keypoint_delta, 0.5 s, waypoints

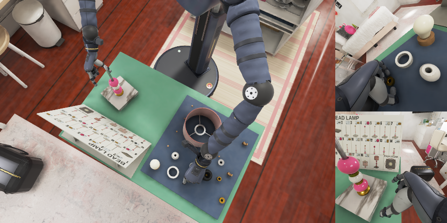R -334 1012 502, 44 82 -37, -64 0 -77, 59, tips 15 -4 125, 15 97 125, 6 43 75, -10 41 66, -22 39 59. L 109 1077 25, 0 100 0, 50 0 87, 22, tips 17 -20 106, 17 -72 107, 6 -43 75, -10 -40 66, -21 -39 60. Base. Camera 1081, 0 95 30, 100 0 0

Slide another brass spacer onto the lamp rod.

R500500500497500496503500503t500500500i500499500m500500500r500500500l500500500 L500502501495500491505500508t501494500i501507500m499500500r500499499l500500500 B500500500
